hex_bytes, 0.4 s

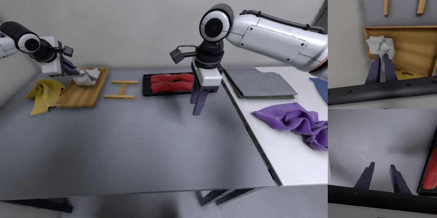R 112 348 326, 0 100 0, -4 0 100, 46. L -414 342 545, -11 78 62, 13 63 -77, 11. Base. Head 0 48. Camera 467, 0 74 67, 100 0 0

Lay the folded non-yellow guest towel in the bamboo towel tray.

800800800800800800A4C7D996F8446E9869888ECB800800800800800
